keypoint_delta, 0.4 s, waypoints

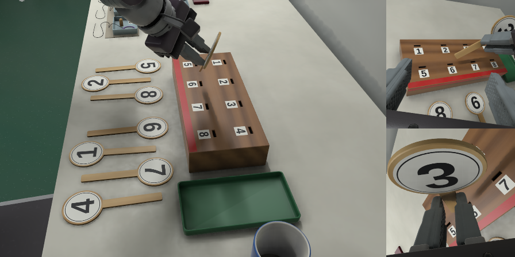R 15 372 631, 57 75 34, -38 61 -70, 17. L -114 304 786, 80 50 -34, -28 -19 -94, 94. Camera 550, 0 67 74, 100 0 0

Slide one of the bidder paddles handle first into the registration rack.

R549500510507513457537476469 L500500500
